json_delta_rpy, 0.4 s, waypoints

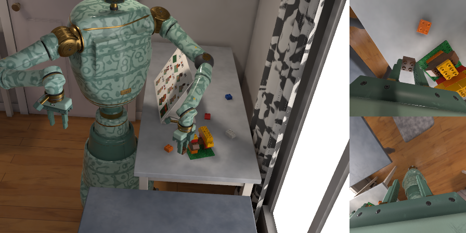R 303 -399 310, 0 0 -100, -81 -59 0, 45. L 492 93 83, 0 0 -100, -26 97 0, 31. Base. Camera 1481 -813 1265, -61 52 -60, 60 79 7

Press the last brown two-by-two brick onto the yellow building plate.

{"right": {"position": {"x": -0.1, "y": -0.5, "z": -0.3}, "rotation": {"roll": 0.0, "pitch": -0.3, "yaw": 0.0}, "grip": 0.40}, "left": {"position": {"x": -1.4, "y": 57.9, "z": 38.2}, "rotation": {"roll": 0.1, "pitch": 0.2, "yaw": -16.1}, "grip": 0.19}, "base": {"forward": -0.2, "left": 0.1, "turn_left": 0.0}}
